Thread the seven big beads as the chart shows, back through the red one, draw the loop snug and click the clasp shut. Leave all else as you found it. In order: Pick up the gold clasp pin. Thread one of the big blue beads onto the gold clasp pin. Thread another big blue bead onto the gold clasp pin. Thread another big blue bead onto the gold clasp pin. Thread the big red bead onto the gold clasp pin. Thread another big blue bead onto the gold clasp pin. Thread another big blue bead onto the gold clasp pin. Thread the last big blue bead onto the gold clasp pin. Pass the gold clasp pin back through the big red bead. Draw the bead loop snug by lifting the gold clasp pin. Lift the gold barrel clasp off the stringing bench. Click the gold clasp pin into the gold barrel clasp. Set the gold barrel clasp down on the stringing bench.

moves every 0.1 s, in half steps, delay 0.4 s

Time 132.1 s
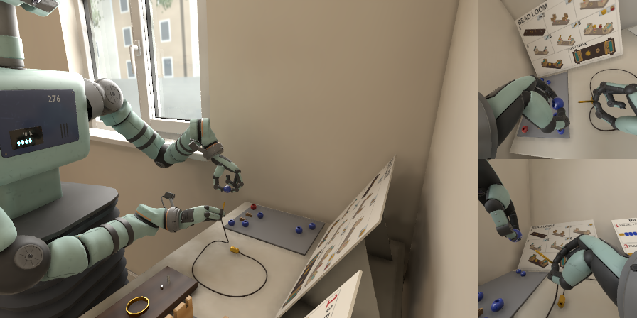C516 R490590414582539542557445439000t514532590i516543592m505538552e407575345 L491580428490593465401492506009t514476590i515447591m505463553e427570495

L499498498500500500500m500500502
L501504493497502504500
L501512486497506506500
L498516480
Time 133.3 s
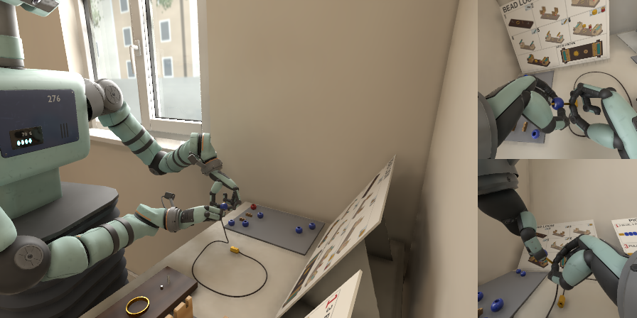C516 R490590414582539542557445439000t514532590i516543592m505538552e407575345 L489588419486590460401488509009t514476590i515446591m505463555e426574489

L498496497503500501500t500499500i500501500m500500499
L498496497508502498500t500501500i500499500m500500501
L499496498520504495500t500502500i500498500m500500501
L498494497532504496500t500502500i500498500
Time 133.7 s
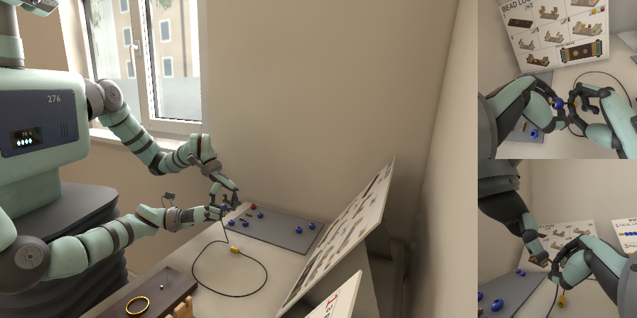C516 R490590414582539542557445439000t514532590i516543592m505538552e407575345 L489589419486590460401488509009t514476590i515446591m505463555e426574489

L498494497537506496500t500502500i500498500
L498494497538506495500
L498494497538506495500
L498492497538506495500
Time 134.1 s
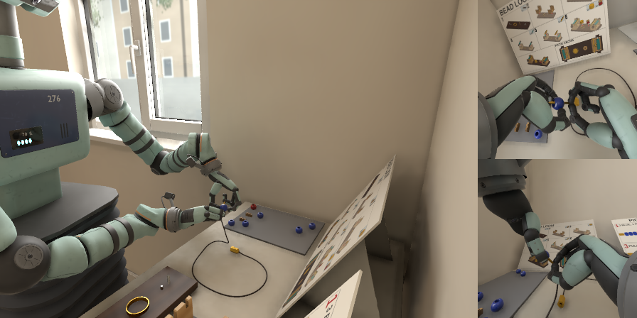C516 R490590414582539542557445439000t515532590i516543592m505538552e407575345 L489589419487594470401489509012t514478590i515444591m505463555e428573489

L497492499538506495500
L497494499538506495500
L498494497539506496500
L498492497539506496500
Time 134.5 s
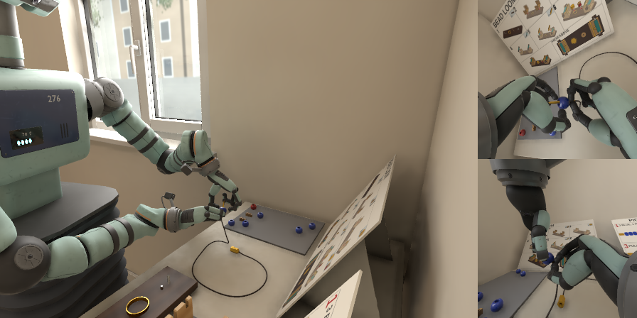C516 R490590414582539542557445439000t515531590i516543592m505538552e407575345 L490588419490600502401490511014t514479590i515443591m505463556e437570482

L499492498538506495500i499499500m500500501
L497492499534506495500m500501504
L497492499521504497500
Lm500500504
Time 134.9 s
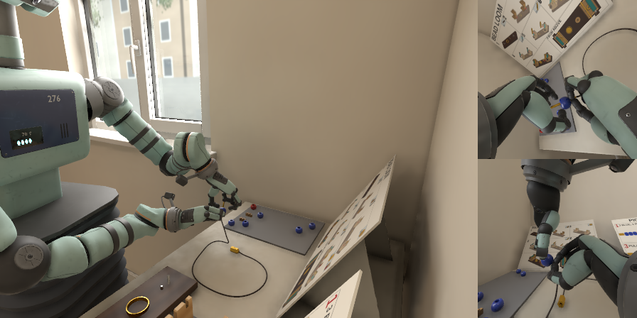C516 R490590414582539542557445439000t515531590i516543592m505538552e407575345 L490587420494596527401490512014t514479590i515443591m505463556e441570475

Lm500500503
hold
hold
Lm500500501
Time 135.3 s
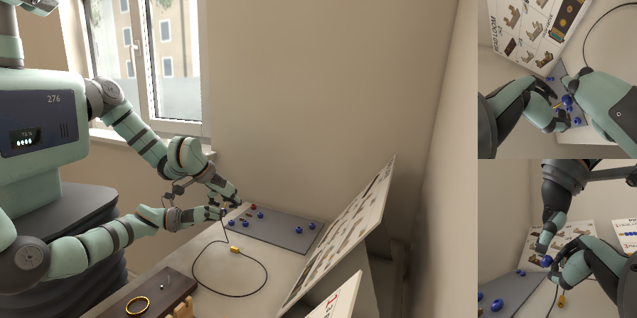C516 R490590414582539542557445439000t515531590i516543592m505538552e407575345 L490586421498589546401491514014t514479590i514442591m505463560e441571468

L499498498t500495500i500505500
L500500500
Li500505500
L500498500i501505500
Li500505500
L497496499t500498500i500505500
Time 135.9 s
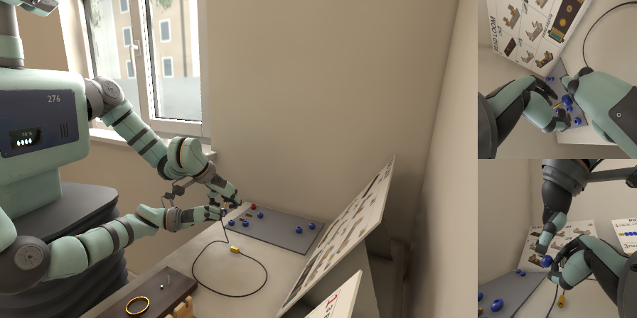C516 R490590414582539542557445439000t515531590i516543592m505538552e407575345 L490586421498589546401491514011t514477591i514444592m505464562e441571468

Lt501498500i501505500
Lt501497500i501505500
Lt500497500i500505500
Lt500496500i500505500
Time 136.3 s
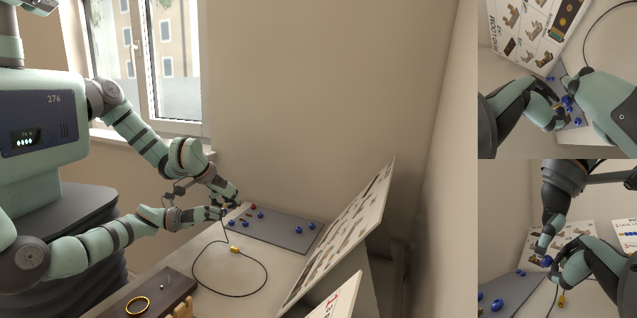C516 R490590414582539542557445439000t515531590i516543592m505538552e407575345 L491586421498589546401490514004t514474591i515450592m505464562e442570468

Lt500496500
Lt500496500i500501500
Lt500499499i501503498
Lt501495496i502507495m500500498
